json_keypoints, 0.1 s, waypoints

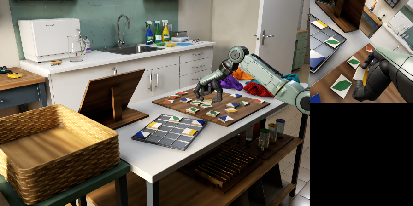R 549 176 59, 0 -1 -100, 89 46 0, 26, tips 22 25 129, 22 86 131, 8 54 76, -14 51 67. Base. Camera -402 1028 488, 82 -48 -32, -51 -86 -2
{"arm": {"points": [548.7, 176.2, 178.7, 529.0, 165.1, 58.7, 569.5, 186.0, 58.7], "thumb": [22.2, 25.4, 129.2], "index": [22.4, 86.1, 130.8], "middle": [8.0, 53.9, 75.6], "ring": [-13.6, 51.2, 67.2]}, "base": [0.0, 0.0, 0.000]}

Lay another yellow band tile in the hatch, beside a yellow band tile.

{"arm": {"points": [535.9, 208.8, 178.4, 524.1, 199.2, 58.4, 547.2, 218.8, 58.4], "thumb": [22.2, 31.1, 127.5], "index": [23.2, 79.9, 128.8], "middle": [8.0, 53.9, 75.5], "ring": [-13.6, 51.2, 67.1]}, "base": [0.7, 0.0, 0.000]}
